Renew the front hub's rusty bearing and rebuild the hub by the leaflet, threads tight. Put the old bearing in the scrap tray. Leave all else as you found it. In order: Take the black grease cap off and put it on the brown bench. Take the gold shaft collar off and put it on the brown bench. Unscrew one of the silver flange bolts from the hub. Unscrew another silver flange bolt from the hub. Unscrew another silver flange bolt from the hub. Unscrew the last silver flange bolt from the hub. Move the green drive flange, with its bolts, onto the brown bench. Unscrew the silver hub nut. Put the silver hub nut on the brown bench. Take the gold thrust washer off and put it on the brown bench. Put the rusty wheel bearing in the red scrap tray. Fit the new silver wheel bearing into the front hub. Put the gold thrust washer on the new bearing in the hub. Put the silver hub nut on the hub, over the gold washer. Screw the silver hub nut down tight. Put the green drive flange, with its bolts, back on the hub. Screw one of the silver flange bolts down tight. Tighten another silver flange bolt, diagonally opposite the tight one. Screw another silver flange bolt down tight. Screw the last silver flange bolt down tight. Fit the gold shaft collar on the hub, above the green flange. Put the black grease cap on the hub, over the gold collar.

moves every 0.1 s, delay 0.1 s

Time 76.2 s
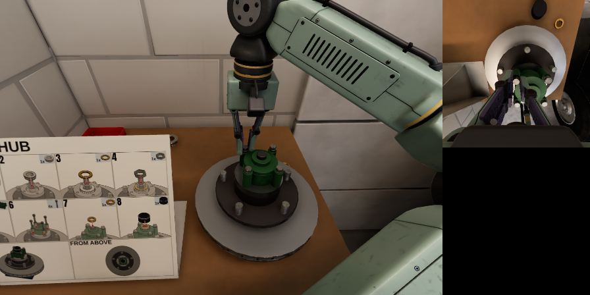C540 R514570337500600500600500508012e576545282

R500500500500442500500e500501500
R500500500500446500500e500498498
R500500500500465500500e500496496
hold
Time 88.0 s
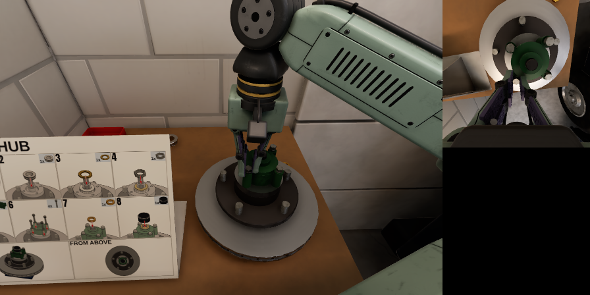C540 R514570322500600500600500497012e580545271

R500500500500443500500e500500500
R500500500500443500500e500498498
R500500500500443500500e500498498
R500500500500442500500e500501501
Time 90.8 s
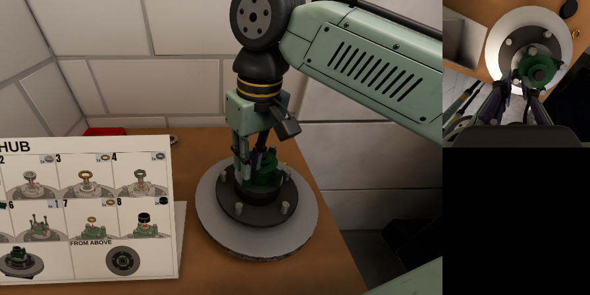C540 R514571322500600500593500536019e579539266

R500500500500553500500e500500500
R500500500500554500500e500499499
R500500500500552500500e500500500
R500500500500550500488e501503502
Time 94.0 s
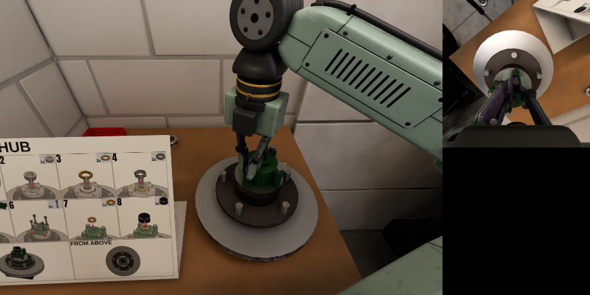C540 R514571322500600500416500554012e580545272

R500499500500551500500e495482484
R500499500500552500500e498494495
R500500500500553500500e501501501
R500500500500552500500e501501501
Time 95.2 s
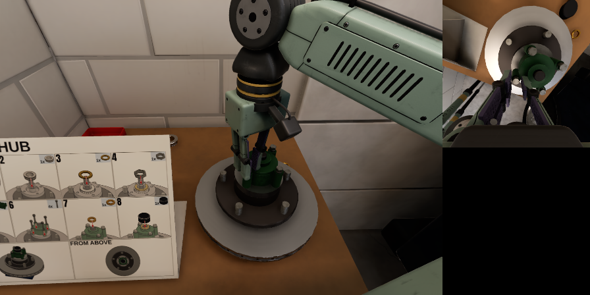C540 R514570322500600500593500536019e579538266

R500500500500552500500e500499499
R500500500500552500500e500499499
R500500500500553500500e500499499
R500500500500549501488e501502501
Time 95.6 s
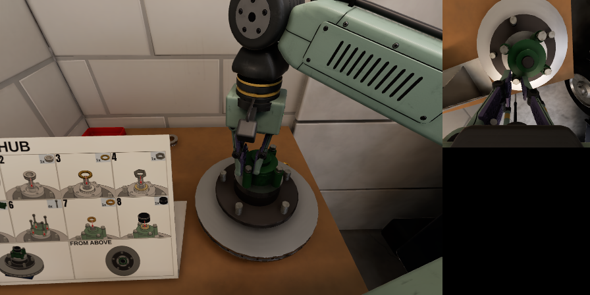C540 R514570322500600500592500461019e579538266

R500500500500537500500e500500500
R500500500500519500500e501505504
R499500500500488500500
R499500501500461500500e506523521
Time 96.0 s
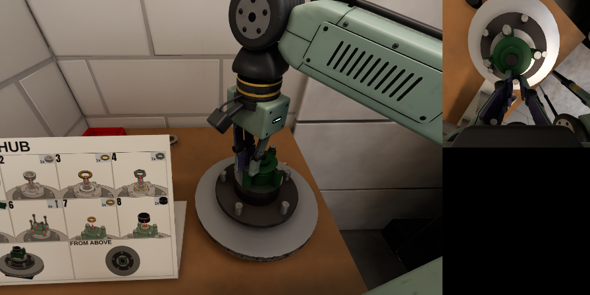C540 R514570322500600500560500420013e579539266

R499500501500448501500e503513512
R499500501500445501500e501502502
R499500500500444500500e500500500
R499500500500444500500e500500500
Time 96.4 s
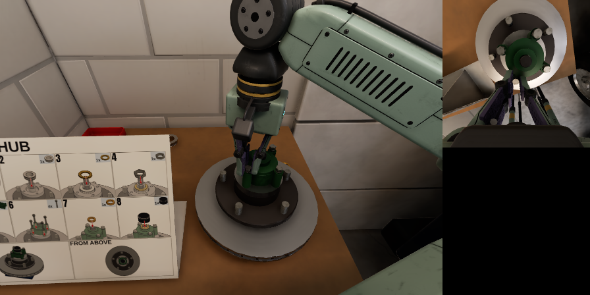C540 R514571322500600500596500472012e580544271

R499500500500445500500e500502502
R499500500500444500500e500501501
R499499500500444500500e501502501
R499499500500444500500e501501500
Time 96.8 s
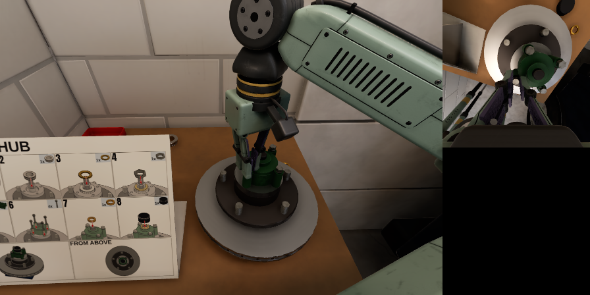C540 R514570322500600500588500548012e580545272

R500500499500444500500e500499499
R500500499500445500500e500497497
R500500499500446500500e500499499
R500500499500446500500e499499499
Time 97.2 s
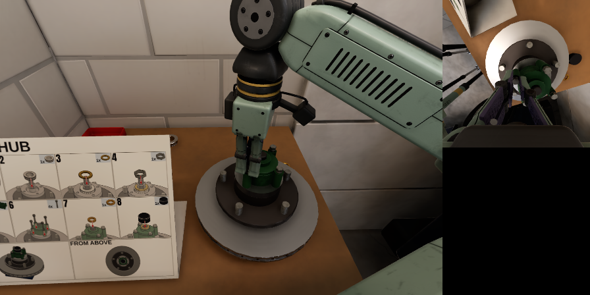C540 R514571322500600500526500597012e580545271

R500500499500445500500e500502501
R500500499500445500500e500501501
R501500499500445500500e500502502
R501500500500450500500e500499499
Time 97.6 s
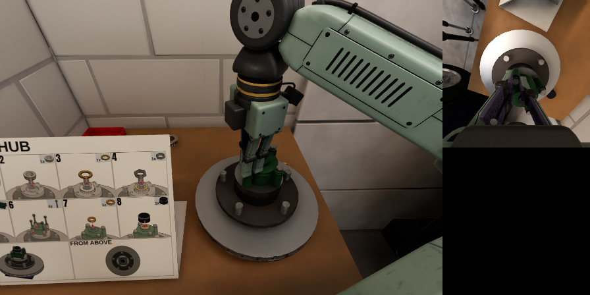C540 R514570322500600500449500586012e580545272

R501500500500467500500e499497498
R501500500500488500500
hold
hold
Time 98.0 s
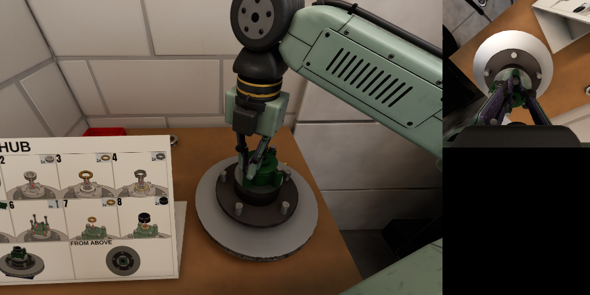C540 R514570322499600500415500553012e580545271

R501500500500522499510e497486487
R501500500500543499507
R501500500500552500500e496485486
R500499500500554500500e499495495
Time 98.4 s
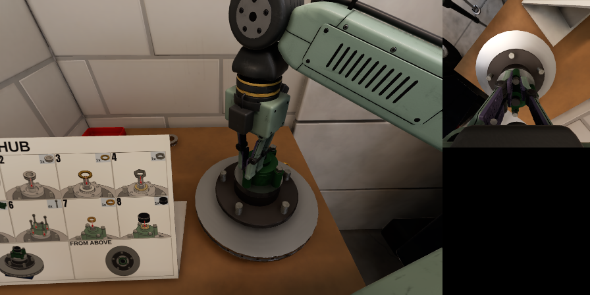C540 R514570322500600500433500574016e579539267

R500500500500553500500e500500500
R500500500500552500500e501502501
R500500500500553500500e501501500
R500500500500554500500e500501501
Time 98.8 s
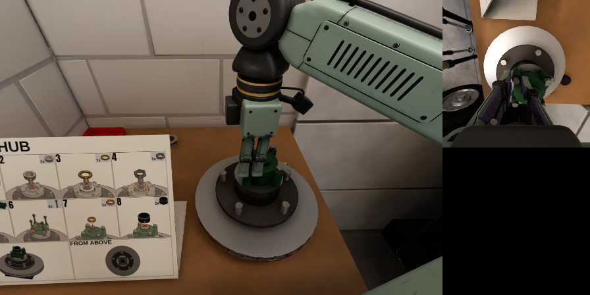C540 R514570322500600500504500600019e579539266

R500500500500553500500e500499499
R500500500500553500500e500500500
R500500500500554500500e500499499
R500500500500553500500e500500500
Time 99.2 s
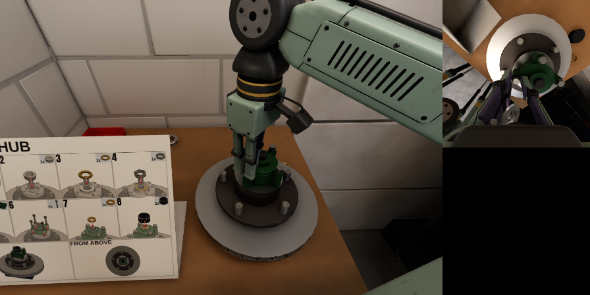C540 R514570322500600500573500568019e579538266

R500500500500553500500e501501501
R500500500500552500500e500500500
R500500500500551500500e500501501
R500500500500553500500e501504503
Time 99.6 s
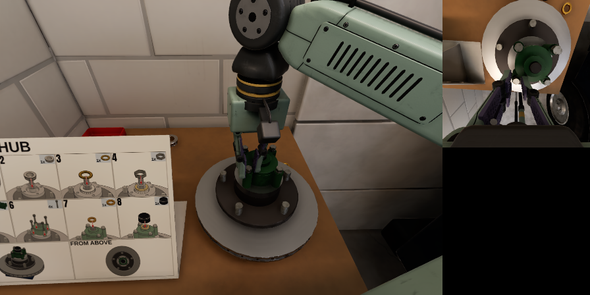C540 R514570322500600500600500499019e579538266

R500500500500553501500e500501501
R500500500500550501488e500499498
R500500500500537500500
R500500500500519500500e500501502
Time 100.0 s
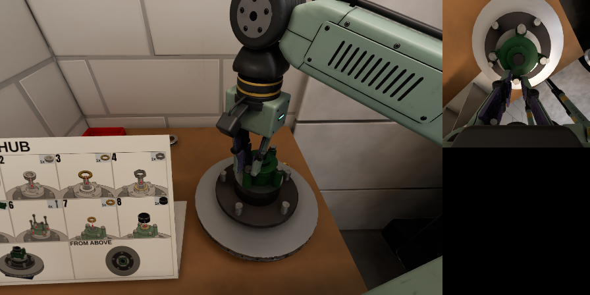C540 R514570322500600500572500431018e579539266

R500500500500488500500
R500500500500461500500e506526524
R500500500500448500500e503517516
R500500500500444500500e501505504
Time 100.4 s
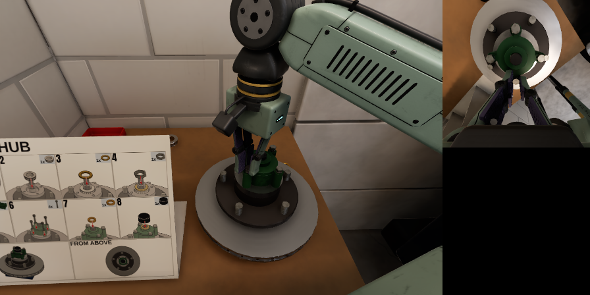C540 R514570321500600500578500437012e580543270

R500500500500445500500e500497497
R500500500500446500500e500500500
R500500500500446500500e500501501
R500500500500445500500e500502502
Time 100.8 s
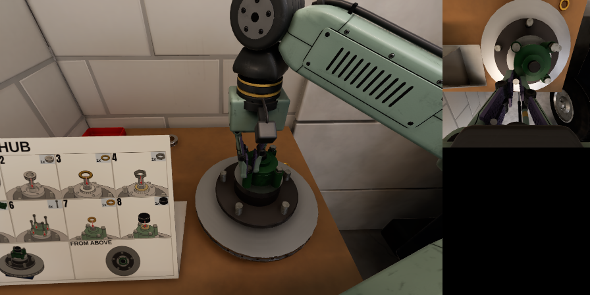C540 R514570322500600500599500511011e580545271

R500500500500446500500e500501501
R500500500500445500500e499498499
R500500500500446500500e500500500
R500500500500445500500e500499499
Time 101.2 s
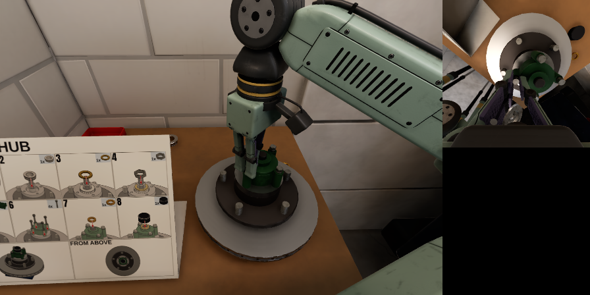C540 R514570322500600500562500579011e580545272

R500500500500446500500e499497498
R500500500500447500500e500500500
R500500500500445500500e500501501
R500500500500445500500e501502501
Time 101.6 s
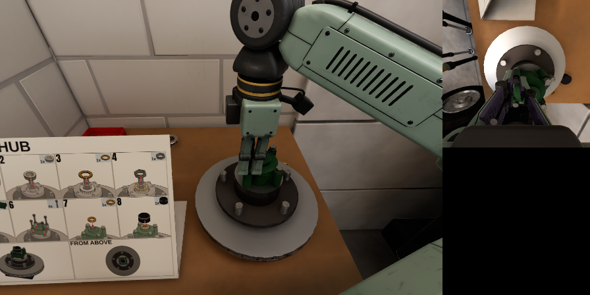C540 R514570322500600500487500599011e580544272

R500500500500446500500e501501500
R501500500500450500500e500497497
R501500500500467500500e499495495
R501500500501487500500
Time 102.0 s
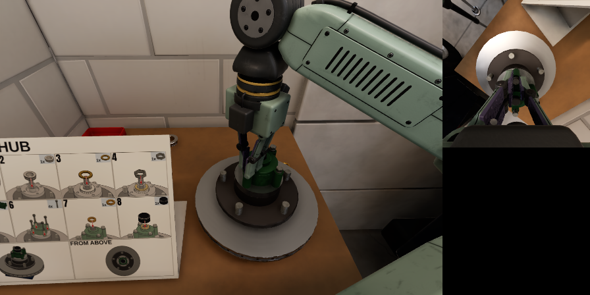C540 R514570322500600500421500562011e580544272

hold
hold
R501500500500522499510e496485488
R501500500500543500508e495481484
